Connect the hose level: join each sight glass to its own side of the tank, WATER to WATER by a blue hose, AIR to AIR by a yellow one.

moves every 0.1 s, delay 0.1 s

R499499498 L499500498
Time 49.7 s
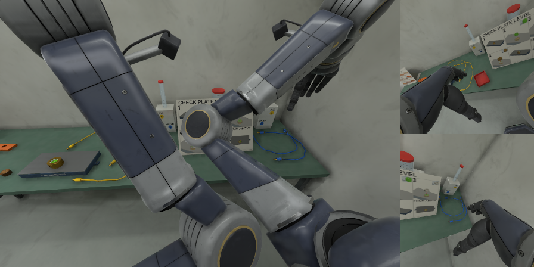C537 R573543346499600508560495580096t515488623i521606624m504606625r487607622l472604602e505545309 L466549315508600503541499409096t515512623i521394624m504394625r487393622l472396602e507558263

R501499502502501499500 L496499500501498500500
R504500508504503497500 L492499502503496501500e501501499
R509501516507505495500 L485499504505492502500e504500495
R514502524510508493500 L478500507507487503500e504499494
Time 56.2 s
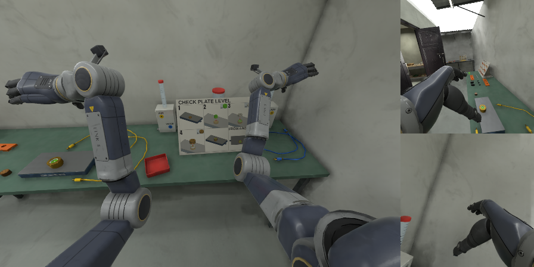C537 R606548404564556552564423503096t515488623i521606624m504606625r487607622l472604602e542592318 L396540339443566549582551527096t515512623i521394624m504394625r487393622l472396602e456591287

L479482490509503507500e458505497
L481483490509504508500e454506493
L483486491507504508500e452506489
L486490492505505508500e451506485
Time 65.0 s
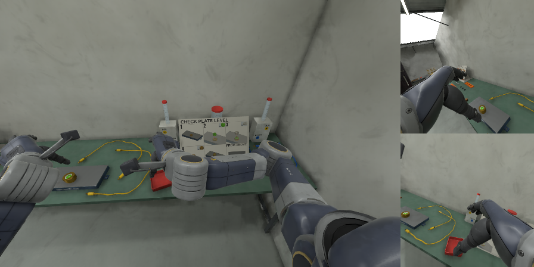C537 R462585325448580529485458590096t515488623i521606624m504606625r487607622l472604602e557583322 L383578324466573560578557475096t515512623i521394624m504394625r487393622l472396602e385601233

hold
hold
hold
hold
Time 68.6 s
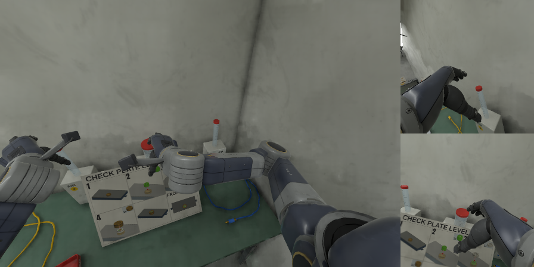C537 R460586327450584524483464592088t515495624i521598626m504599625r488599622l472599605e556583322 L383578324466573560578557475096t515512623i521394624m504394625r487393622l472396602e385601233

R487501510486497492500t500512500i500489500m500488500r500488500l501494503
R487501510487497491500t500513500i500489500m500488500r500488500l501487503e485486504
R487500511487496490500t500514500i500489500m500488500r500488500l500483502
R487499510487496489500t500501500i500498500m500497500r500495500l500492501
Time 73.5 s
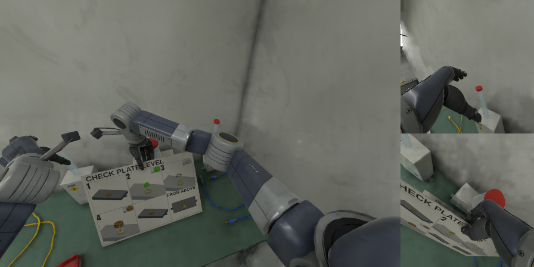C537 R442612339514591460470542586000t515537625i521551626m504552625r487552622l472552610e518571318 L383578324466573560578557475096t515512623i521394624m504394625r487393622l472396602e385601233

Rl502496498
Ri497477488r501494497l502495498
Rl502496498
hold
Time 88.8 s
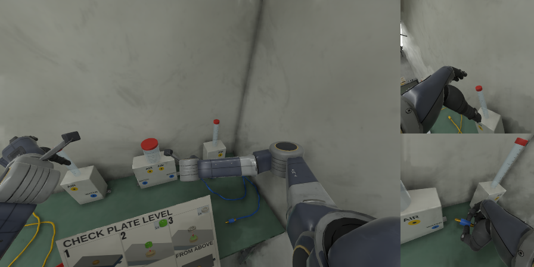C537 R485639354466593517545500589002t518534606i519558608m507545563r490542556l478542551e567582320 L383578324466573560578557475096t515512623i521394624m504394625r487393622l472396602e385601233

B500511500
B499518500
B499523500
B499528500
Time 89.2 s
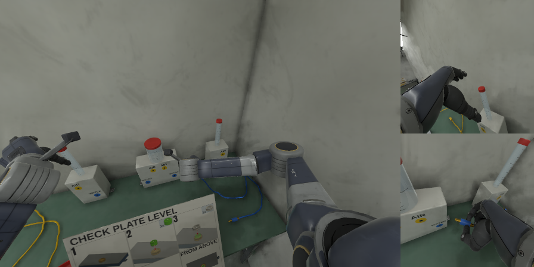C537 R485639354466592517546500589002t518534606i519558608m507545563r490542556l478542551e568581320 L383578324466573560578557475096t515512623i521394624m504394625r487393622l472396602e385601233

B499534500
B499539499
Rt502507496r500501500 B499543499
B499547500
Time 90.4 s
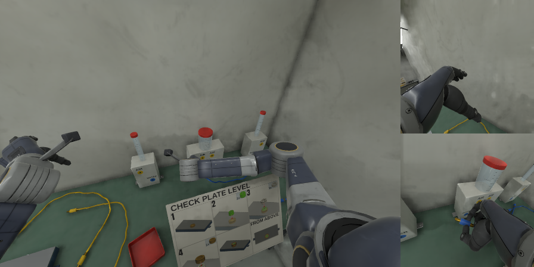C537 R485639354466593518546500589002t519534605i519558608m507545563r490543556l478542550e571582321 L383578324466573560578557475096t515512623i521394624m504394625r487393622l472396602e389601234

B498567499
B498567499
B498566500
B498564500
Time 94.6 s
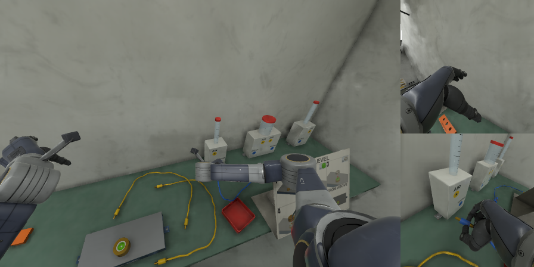C537 R519653366484592535583493556002t520534606i519558607m507545563r490543556l478542550e577590313 L383578324466573560578557475096t515512623i521394624m504394625r487393622l472396602e385602233

R534524516501515499500e499510496
R530523516501514499500t499509496i502490495
R519516514501510498500
R508509510500506499500t499511494i501488493
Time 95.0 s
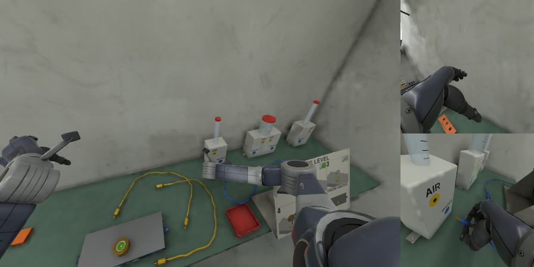C537 R534664373494592538593491536002t520534606i520558607m507545563r490543556l478542550e577594311 L383578324466573560578557475096t515512623i521394624m504394625r487393622l472396602e385601233

R502504505t501513493i501486491
Rt501509496i500490494m500501499r500501499
R501499499t501507496i501492495
hold
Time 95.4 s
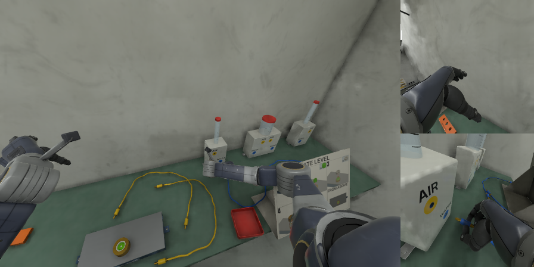C537 R537667376497592539594490531002t519534606i519557607m507545563r490543556l478542550e575596312 L383578324466573560578557475096t515512623i521394624m504394625r487393622l472396602e385601233

Rt500508496
hold
hold
R499499503
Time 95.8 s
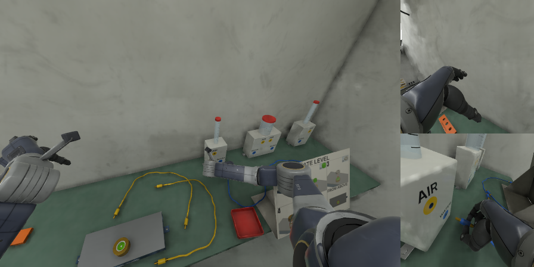C537 R537667376497592539594490531003t519534606i519558607m506546562r490543555l478542550e575596312 L383578324466573560578557475096t515512623i521394624m504394625r487393622l472396602e385601233

R498499507500499499500
R497499511499498499500
R496499513499498500500
R497499511
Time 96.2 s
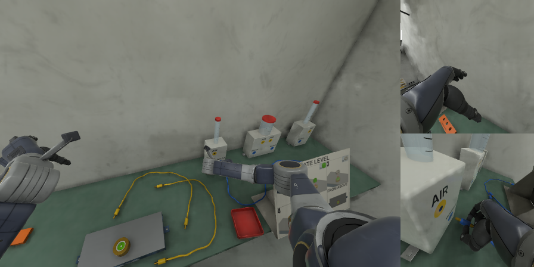C537 R536667380497593538594489533003t519534606i519558607m506546562r490543555l478542550e573595313 L383578324466573560578557475096t515512623i521394624m504394625r487393622l472396602e385601233

R498499507500499500500e493496504
R499499504
R500499502
hold
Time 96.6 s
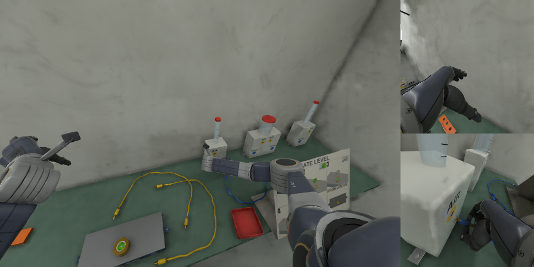C537 R535667384497593537593489534003t519534606i519558607m506546562r490543555l478542550e570594314 L383578324466573560578557475096t515512623i521394624m504394625r487393622l472396602e385602232

R500499500
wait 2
R499499503t501511494i502488493m500499501
R498499506t501514493i502486492
R496499508t502516491i503485490
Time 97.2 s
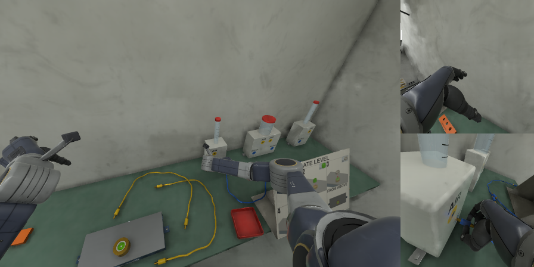C537 R534667384497593537593489534003t518534606i519558607m507545562r490543555l478542550e570594314 L383578324466573560578557475096t515512623i521394624m504394625r487393622l472396602e385602233

R494499509t502517490i503483488
R492498510t503519489i503481487
R492499511
Rt504518490
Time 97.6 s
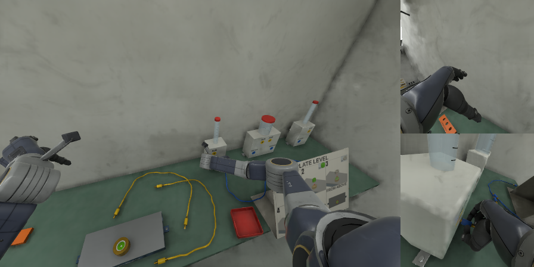C537 R533667387497593537594490533001t517535605i519558606m507545563r490543555l478542550e566595316 L383578324466572560578557475096t515512623i521394624m504394625r487393622l472396602e385602233

Rt503518489i504481488
R498498503
R500498500
R500498500
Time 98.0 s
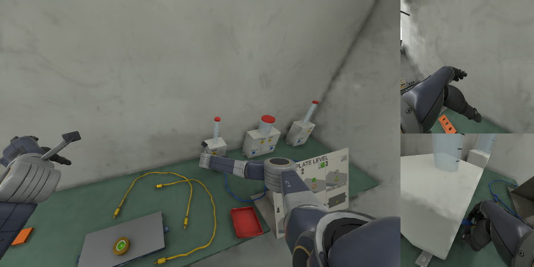C537 R533667388497593537594490533001t517535605i518558607m507545563r490543555l478542550e565595316 L383578324466573560578557475096t515512623i521394624m504394625r487393622l472396602e385602233

hold
hold
R500499498
R501499495t502514492i503485491
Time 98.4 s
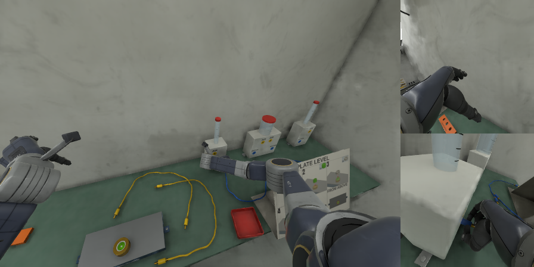C537 R533667387497593538594489534001t517535605i519558607m507545563r490543555l478542550e567595315 L383578324466573560578557475096t515512623i521394624m504394625r487393622l472396602e385602233

R501499497t500505497i501494497
R500499499t499499500i499500500
Rt499498500i500502500
Rt499496501i500502500
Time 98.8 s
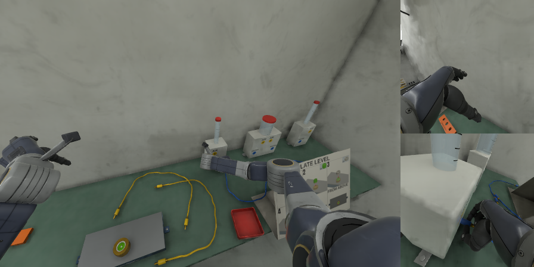C537 R534667386497593537593489534002t518535605i518559607m507545563r490543555l478542550e568595314 L383578324466573560578557475096t515512623i521394624m504394625r487393622l472396602e385601232

Rt500496500i500503499
R500498499t499492500i498509500m500499505r500498504l500498504
R501491495500498500500t500494500i499508500m500498507r500499503l500499503e506494501
R501481490501496500500i499504500m500499507r500498506l501498505e514489501
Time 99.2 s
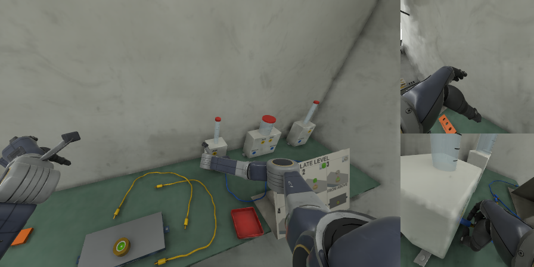C537 R533667386497593537593489534009t517530606i518563607m507545563r490543555l478542550e568595315 L383578324466573560578557475096t515512623i521394624m504394625r487393622l472396602e385602232

R498468484501492500500i500501500m500500506l501499503e522485499
R495458479501488499500r500500502e527480497
R491455477501485499500r500500502l500500502e526476497
R487457479502483499500m500500501r500500502e522477497
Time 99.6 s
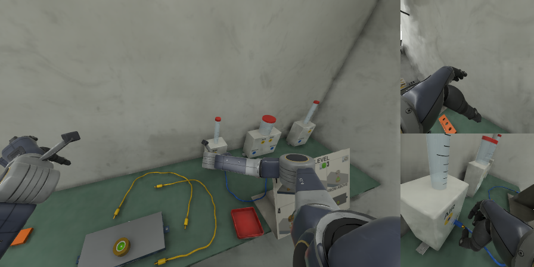C537 R532656381493592538590489543016t517525606i517569607m507543572r490541562l478539556e578588314 L383578324466573560578557475096t515512623i521394624m504394625r487393622l472396602e385601232

R485461481502482499500l500500502e518478497
R483464483502481499500r500500502e514479497
R482466485502481499500l501500502e514480496
R482468486502481499500r500500502e510479497
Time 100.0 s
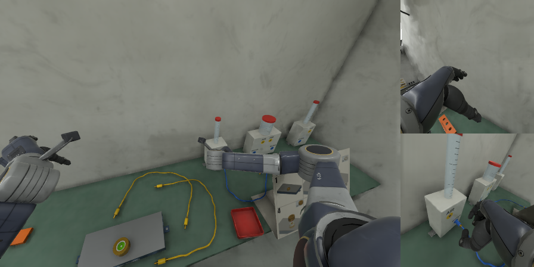C537 R525636372484591538573485567016t517525606i517569607m507543574r490541564l478539558e587577312 L383578324466573560578557475096t515512623i521394624m504394625r487393622l472396602e385601233

R481470486502482500500r500499501
R481471487502482500500
R481472488502481500500
R481472488502481500500e508481495
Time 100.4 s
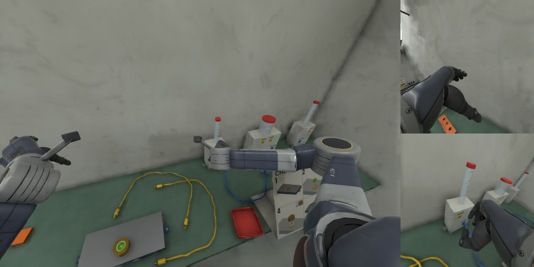C537 R516623366475590535551482584016t517525606i517569607m507543574r490540566l479539560e591569311 L383578324466573560578557475096t515512623i521394624m504394625r487393622l472396602e385602233

R482473489502482501500e510481494
R482474489502482501500e509483493 Le501499501
R483475490503481501500e510485491
R484479490502482501500e508487492
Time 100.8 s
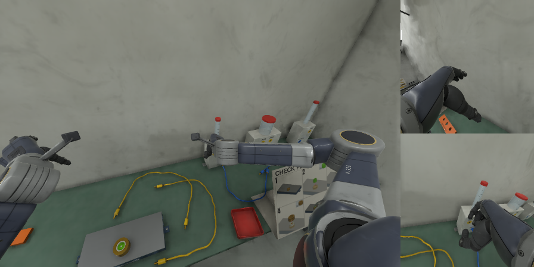C537 R508612361466589529528480594016t517525606i517569607m507543574r490540566l479539560e596561308 L383578324466573560578557475096t515512623i521394624m504394625r487393622l472396602e385601233

R490485493501487501500
R495491497501492501500
R498496498501496501500
hold
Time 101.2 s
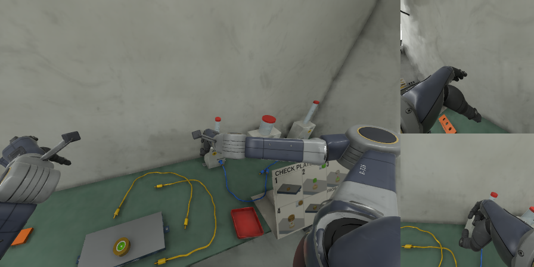C537 R502604358459588523505477597016t517525606i517569607m507543574r490540566l479539560e599557305 L383578324466573560578557475096t515512623i521394624m504394625r487393622l472396602e385602233

hold
R501500499500500500500
hold
Re499509501
Re501528500
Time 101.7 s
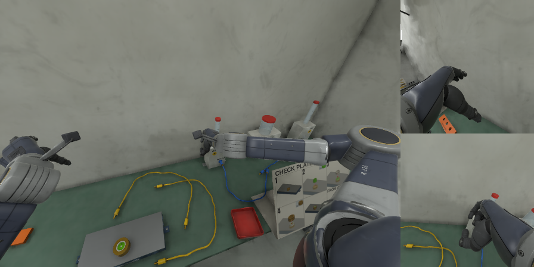C537 R502604358459588523504477597016t517525606i517569607m507543574r490540566l479539560e599557304 L383578324466573560578557475096t515512623i521394624m504394625r487393622l472396602e385602233

Re500542499
Re498544498
Re495543497
Re492543496
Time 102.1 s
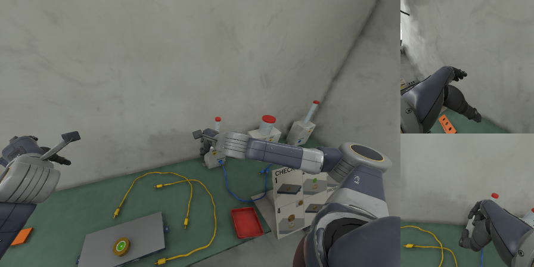C537 R502604358458588523504477597016t517525606i517569607m507543574r490540566l479539560e599572304 L383578324466573560578557475096t515512623i521394624m504394625r487393622l472396602e385602233

Re487542496
Re485541495
Re483539494
Re480537493
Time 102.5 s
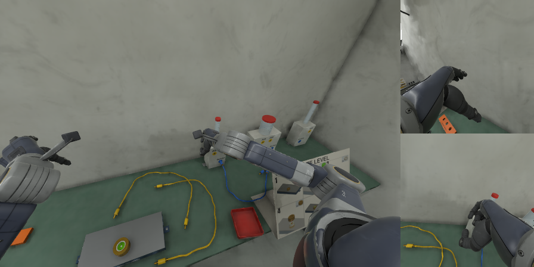C537 R502603358459588523504477597016t517525606i517569607m507543574r490540566l479539560e595591301 L383578324466573560578557475096t515512623i521394624m504394625r487393622l472396602e385602233

Re478536492
Re476533492
R500500499e478527493
Re487514496
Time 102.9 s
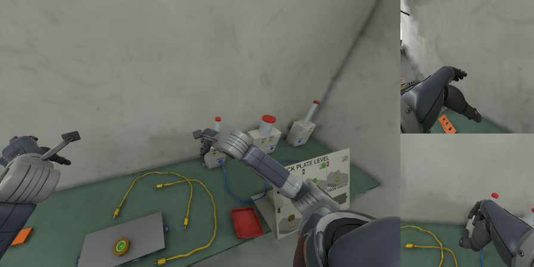C537 R502603358459588523504477597016t517525606i517569607m507543574r490540566l479539560e585607298 L383578324466573560578557475096t515512623i521394624m504394625r487393622l472396602e385602233

R500500499500500500500
hold
R501499499
hold
B500499500
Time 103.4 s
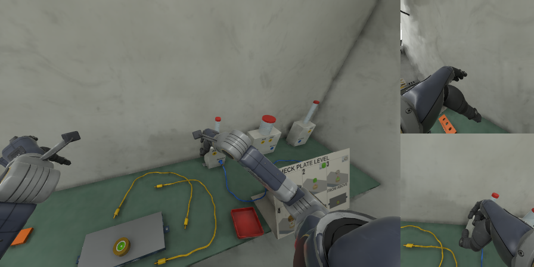C537 R502604358459588523504477597016t517525606i517569607m507543574r490540566l479539560e582611297 L383578324466573560578557475096t515512623i521394624m504394625r487393622l472396602e385601233

B500495500
B501489501
B501482501
B501475501
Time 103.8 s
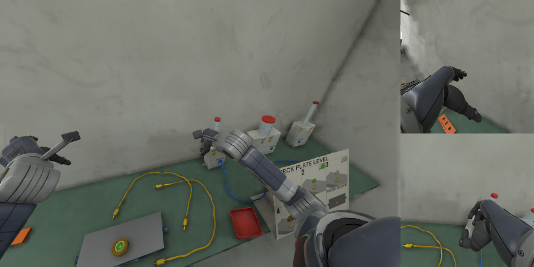C537 R502603358459588523504477597016t517525606i517569607m507543574r490540566l479539560e584611297 L383578324466573560578557475096t515512623i521394624m504394625r487393622l472396602e386602233

B501469501
B502463502
B502458502
B502453502
